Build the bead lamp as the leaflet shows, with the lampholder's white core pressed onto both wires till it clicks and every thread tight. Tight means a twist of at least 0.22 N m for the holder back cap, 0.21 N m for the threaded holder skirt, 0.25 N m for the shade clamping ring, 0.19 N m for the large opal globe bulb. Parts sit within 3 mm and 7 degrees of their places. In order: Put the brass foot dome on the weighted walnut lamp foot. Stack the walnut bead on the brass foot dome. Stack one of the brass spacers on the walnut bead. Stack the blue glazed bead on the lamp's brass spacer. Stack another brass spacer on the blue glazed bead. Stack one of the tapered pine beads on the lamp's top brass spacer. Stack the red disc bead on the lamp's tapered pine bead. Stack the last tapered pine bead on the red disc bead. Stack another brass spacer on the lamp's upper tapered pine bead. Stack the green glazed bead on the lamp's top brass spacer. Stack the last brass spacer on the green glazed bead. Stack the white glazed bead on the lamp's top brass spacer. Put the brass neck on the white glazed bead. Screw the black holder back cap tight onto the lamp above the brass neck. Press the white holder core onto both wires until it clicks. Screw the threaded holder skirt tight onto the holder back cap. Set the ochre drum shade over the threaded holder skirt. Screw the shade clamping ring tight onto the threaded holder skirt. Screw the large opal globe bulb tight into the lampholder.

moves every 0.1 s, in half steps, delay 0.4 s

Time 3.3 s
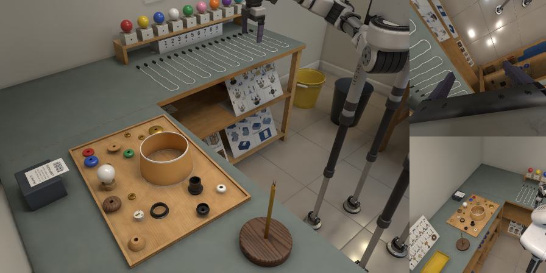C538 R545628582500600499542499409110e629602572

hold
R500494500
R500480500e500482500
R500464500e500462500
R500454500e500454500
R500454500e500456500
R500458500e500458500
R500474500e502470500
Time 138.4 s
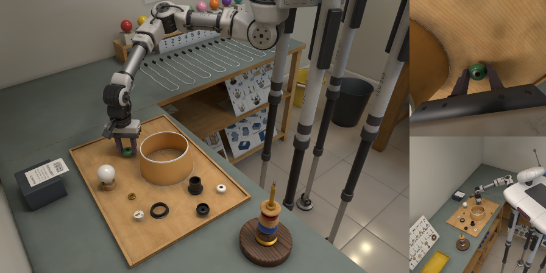C538 R427683465500600500400500509040e462589541

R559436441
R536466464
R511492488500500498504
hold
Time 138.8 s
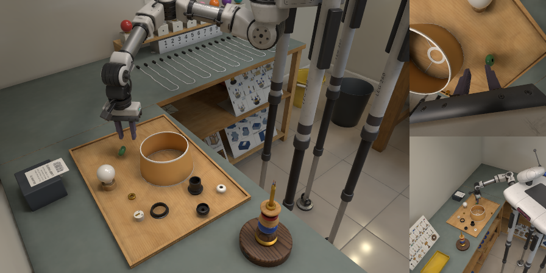C538 R432664460500600500400500509033e463580542

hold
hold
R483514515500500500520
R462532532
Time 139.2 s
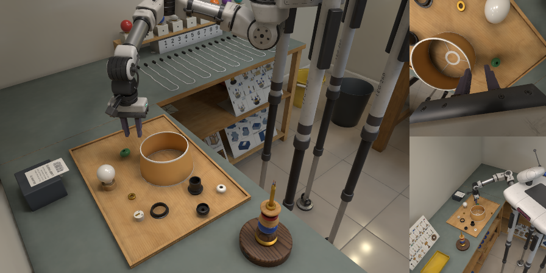C538 R438658454500600500400500509030e463575537

R444556547
R438574551
R452578540
R473568523
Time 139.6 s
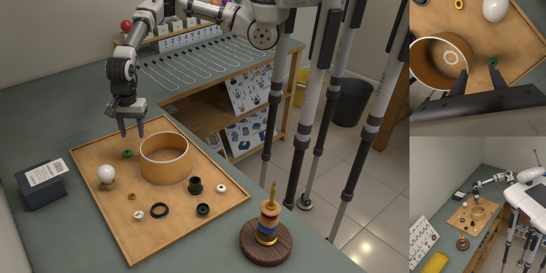C538 R434661457500600500400500509054e463577539

R490550510
R498534502
R500520500
R500512500
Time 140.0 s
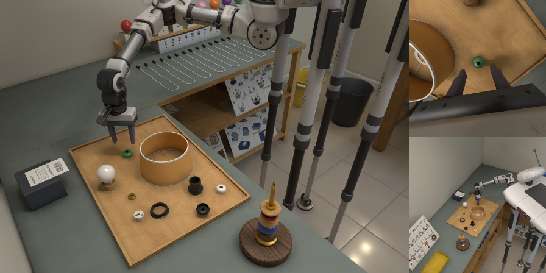C538 R425675465501600500400501509054e462584541

hold
R500502500
hold
hold
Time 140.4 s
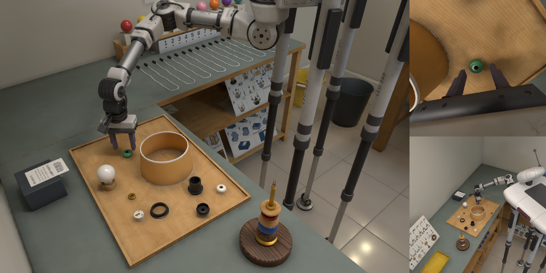C538 R424682466500600500400500509054e462589541

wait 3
R504514500
R506526500
R506530498
R502524500
R500518500
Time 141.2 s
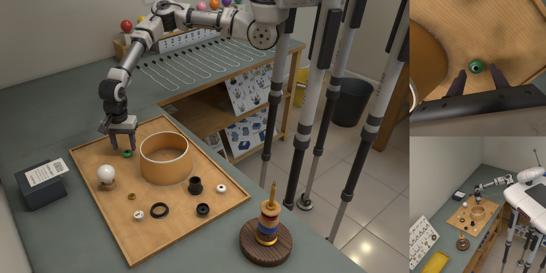C538 R424683466500600500400500509054e462590541

R500512500
hold
hold
hold
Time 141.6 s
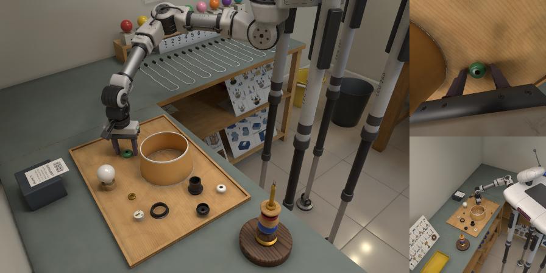C538 R425688466500600500400500509054e461593540

R500500500500500500480
hold
hold
hold
hold
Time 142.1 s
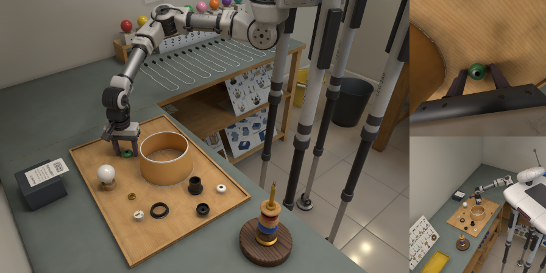C538 R425689466500600500400500509054e461593540

hold
R500490500500500500493
R500470500500500500504
R502440500
R504410498
R519398489
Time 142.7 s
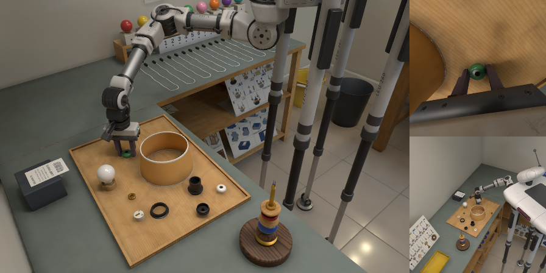C538 R425689466500600500400500509039e461593540

R541402470
R564414455
R579426446
R587438442
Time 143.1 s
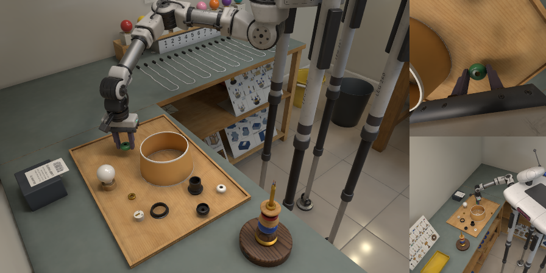C538 R426674465500600500400500509039e463583542

R589446438
R591450438
R593452436
R593454436e492492450
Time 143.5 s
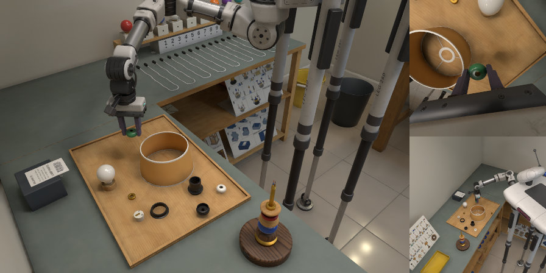C538 R440657456500600500400500509039e464572538

R593458436e489506445
R593462436e491498436
R595464434
R597466432e496500420
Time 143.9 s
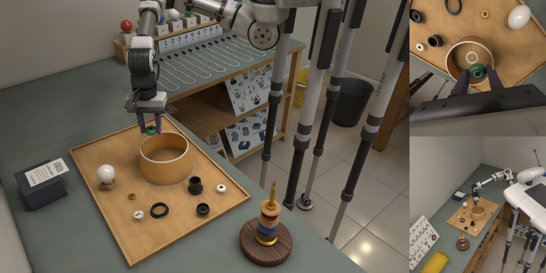C538 R457647444500600500400500509039e464567531

R597468432e496514414
R597472434e504504410
R597474434e514488405
R599478433
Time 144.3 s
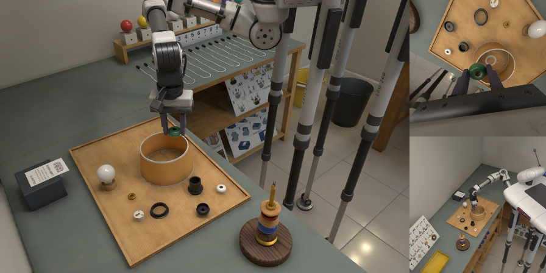C538 R479638428500600500400500509039e462566514

R599480431
R597484430e527520395
R597484430e531528395
R595488428
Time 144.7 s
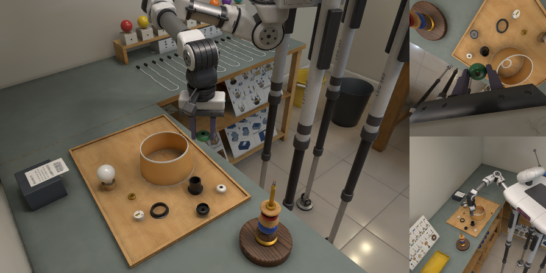C538 R497633416500600500400500509039e463566499

R592488424
R577492428
R553496436
R528500451
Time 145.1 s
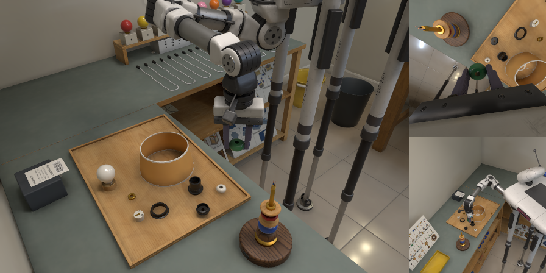C538 R521628399500600501400500509039e472567471

R510502466
R501504478
R497504486
R498502492
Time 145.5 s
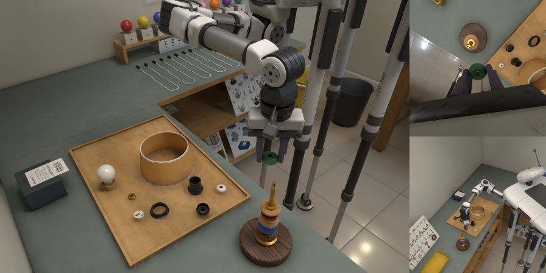C538 R535627385500600501400499509039e482567456

hold
hold
hold
hold
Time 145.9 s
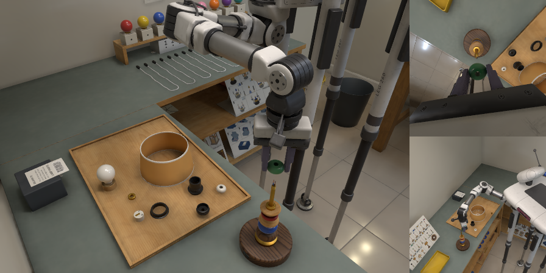C538 R536628381500600500400500509039e484568454

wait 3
R498502492
R497502484
R497506480
R497508482
R499510486
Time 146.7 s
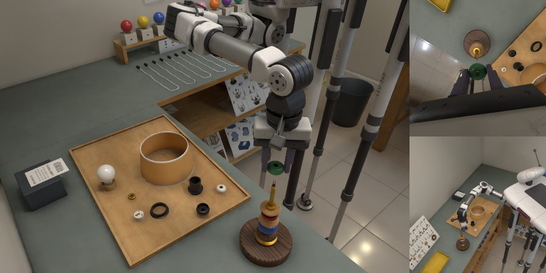C538 R536628380500600500400500509039e484568454

R498512490
R500518496
R500522500
R500524500
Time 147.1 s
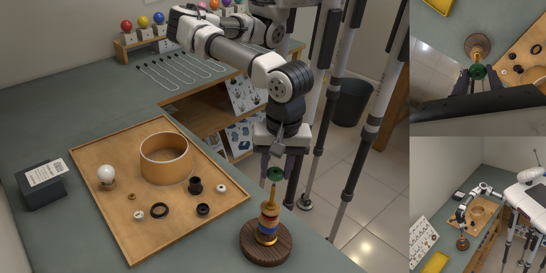C538 R535630376500600500400500509039e486570451

R500528500
R500548500
R500566500
R500566500500500498500
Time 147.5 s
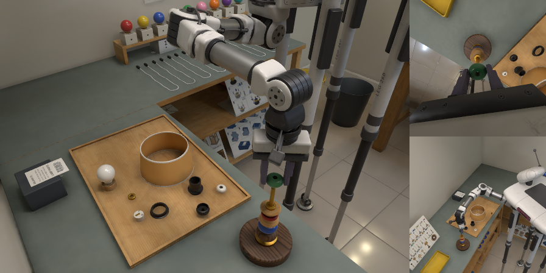C538 R535633375500600500400499509039e486571451

R500554500
R500536500
R500522500
R500510500
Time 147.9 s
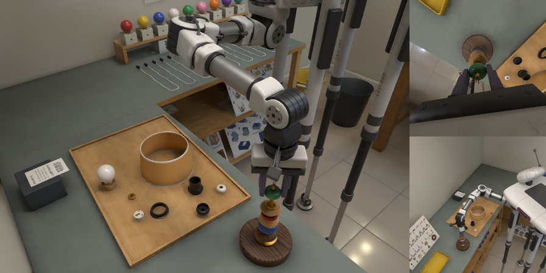C538 R535646375500600500400500509039e485577450

hold
hold
R500502500500500500510
hold
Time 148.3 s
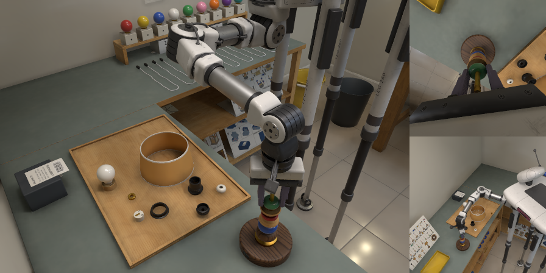C538 R535651375500600500400500509039e484580449

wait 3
R500500500
R498498504
R493492524
R482486547
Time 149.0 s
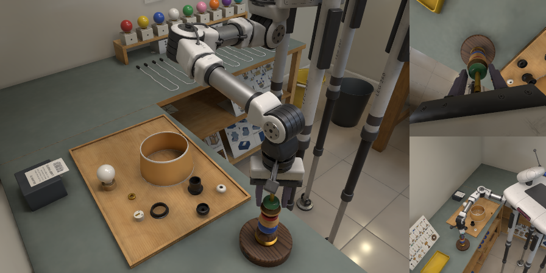C538 R535652375500600500400500509049e484580449

R445498560
R407514560
R387526555
R384532549
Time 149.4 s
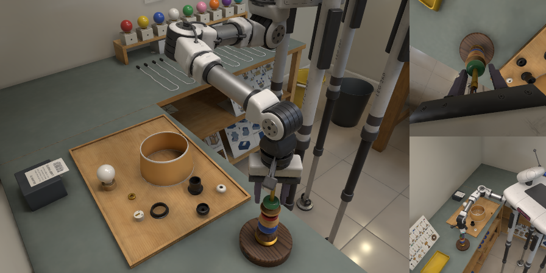C538 R533650380500600500400500509049e481579453

R382534543
R382534541
R380536538
R382538537
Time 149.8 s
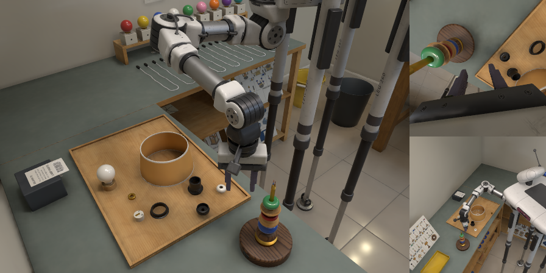C538 R515654391500600500400500509049e472579466

R382538537
R380538536500500502500
R380538536
R382540537
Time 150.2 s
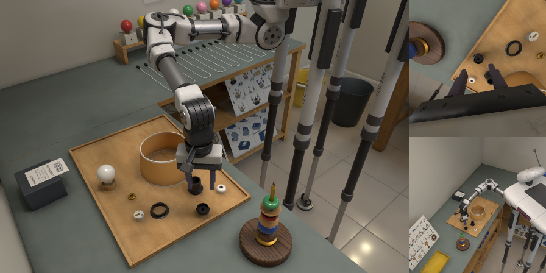C538 R487662400501600500400501509049e462584485

R382540535
R386542533
R405540530
R425534525
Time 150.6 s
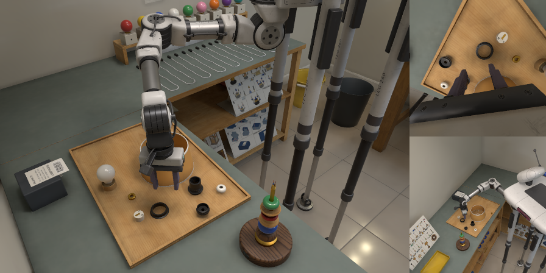C538 R461670408500600500400500509049e459589496

R451526514
R476522507
R492516502
R498510500
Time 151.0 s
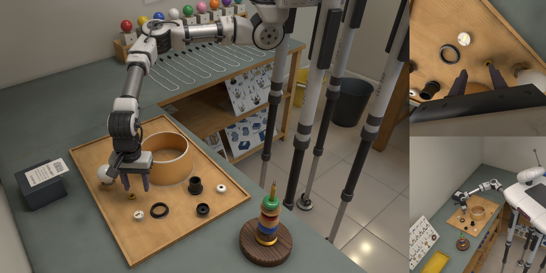C538 R443678414501600500400501509049e458593499

hold
R500502500
hold
hold
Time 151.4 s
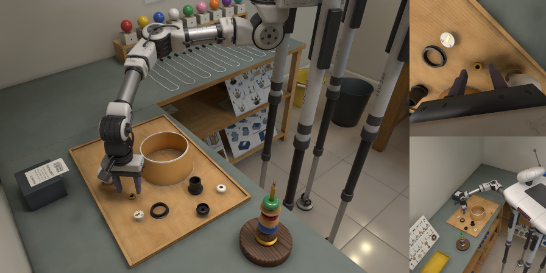C538 R438682415500600500400500509049e458597499

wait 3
R502518498500500500489
R502536498
R502536498
R500524500
R500512500
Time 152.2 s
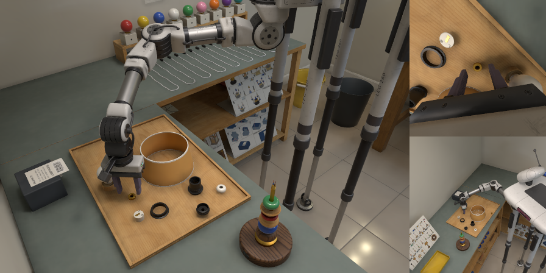C538 R437683415500600500400500509049e458598499

hold
hold
hold
hold
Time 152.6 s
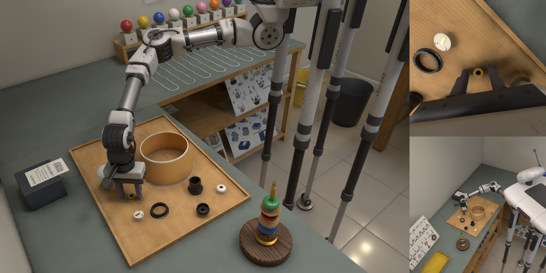C538 R438689415500600500400500509038e458601498

hold
R500500500500500500482
hold
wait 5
R500500500500500500495
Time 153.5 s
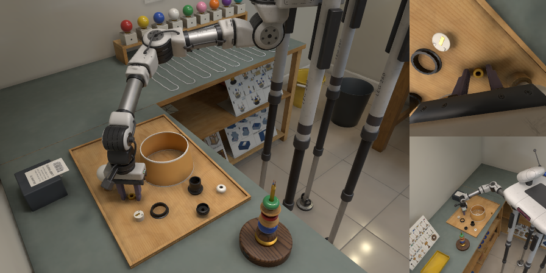C538 R438690415500600500400500509024e458601498

R508492498
R520476495
R545458486
R573444479
R593436474
R601434471
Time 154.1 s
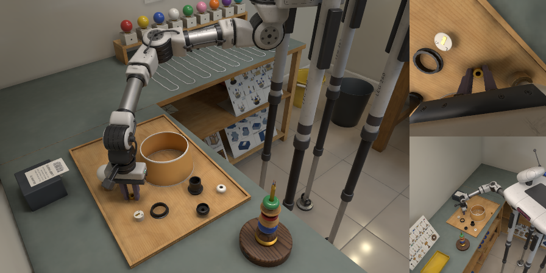C538 R439689415500600500400500509023e458600498

R604434469
R605434471
R605434471
R605436471
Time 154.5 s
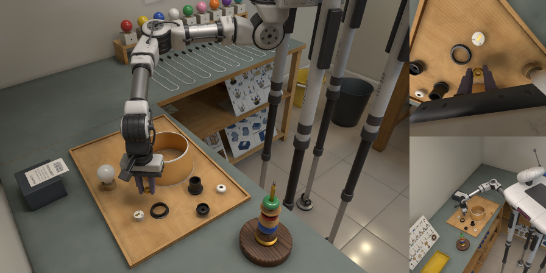C538 R455676410500600500400500509023e458593498

R605438471
R606436469
R606436469
R606436469e529472441
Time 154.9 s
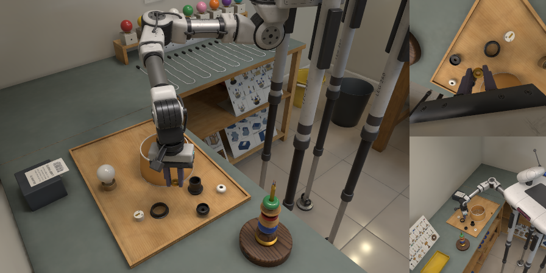C538 R477662404500600500400500509023e460584492

R606436467e533474439
R606438465
R604438463
R602438461
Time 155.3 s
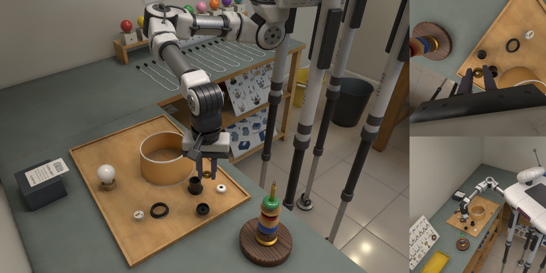C538 R500649397500600500400500509023e464577481

R592446458
R574460459
R548476462
R519492469
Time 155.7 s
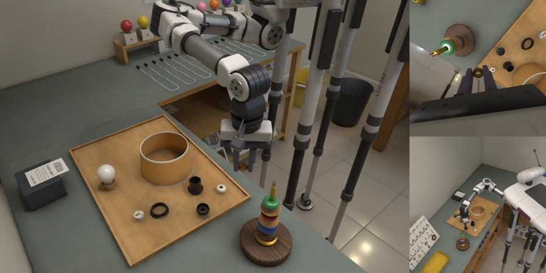C538 R525634388500600500400500509023e476569464

R503500476
R499504484
R500502492
hold
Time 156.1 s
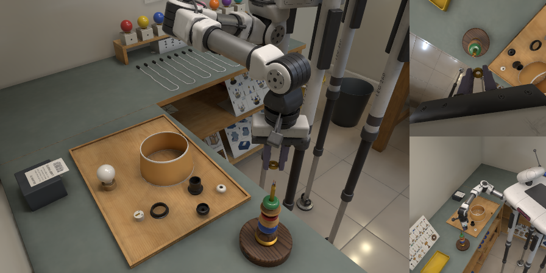C538 R535628381500600500400500509023e483567456

hold
hold
hold
hold
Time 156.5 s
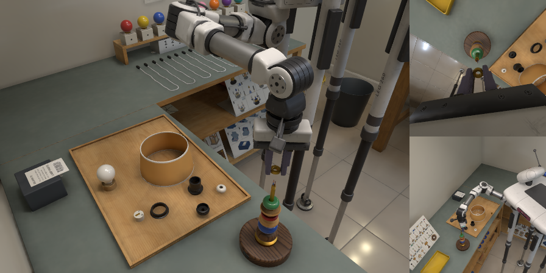C538 R536628378500600500400500509023e485567453

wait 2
R498502492
R499504486
R499506482
R497508482
R497512486
R498514492
R500518496
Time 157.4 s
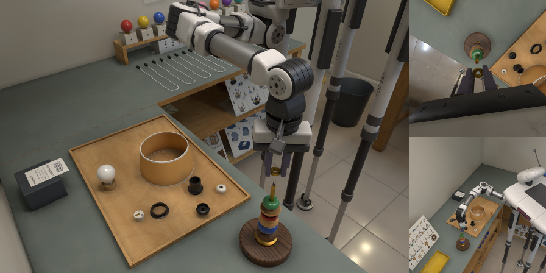C538 R535629377500600500400500509023e486568452

R500520498
R500524500
R500528500
R500538500
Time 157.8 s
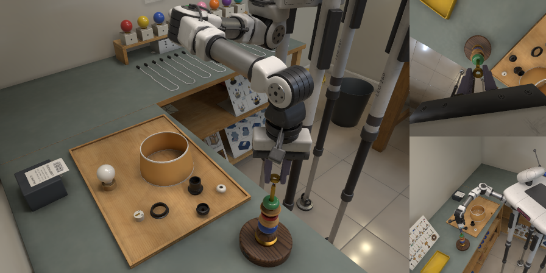C538 R535631374500600500400500509023e487570450

R500548500
R500546500
R500538500
R502524500
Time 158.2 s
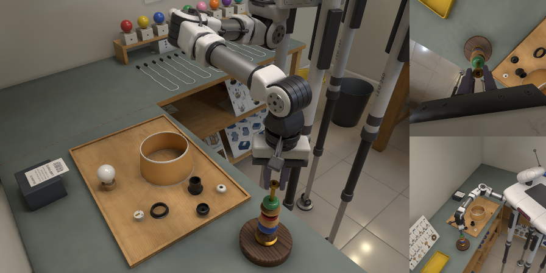C538 R535637374500600500400500509023e486573450

R500516502
R500508500
hold
hold
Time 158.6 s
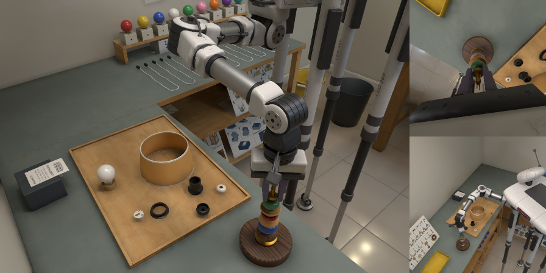C538 R535645374500600500400500509023e486576449

R500502500500500498523
hold
hold
hold
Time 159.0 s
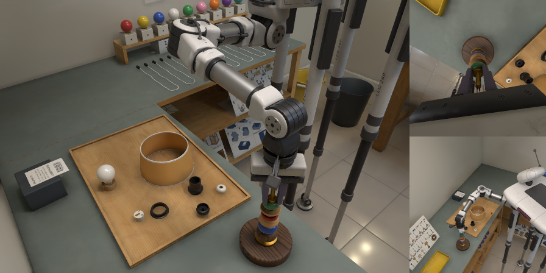C538 R535647374500600500400500509023e486577449

hold
hold
R500498504
R499492524
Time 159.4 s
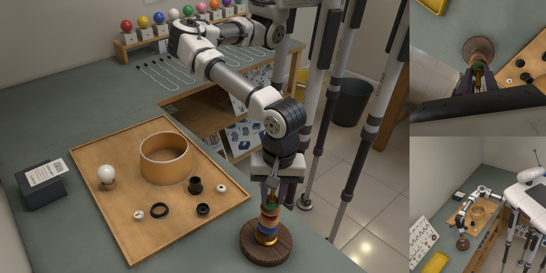C538 R535648374500600500400500509042e485577449

R496488550
R478506575
R460534592
R446554594
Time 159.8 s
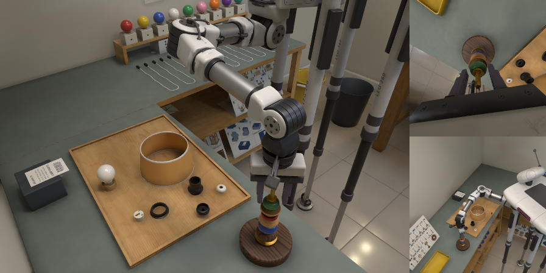C538 R535647376500600500400500509046e484577450

R442564589
R442570583
R440572581
R440574579
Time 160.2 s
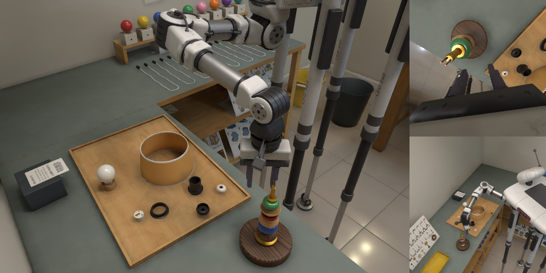C538 R529651391500600499400500509046e476576460

R442574575
R453564560
R466550542
R481536525
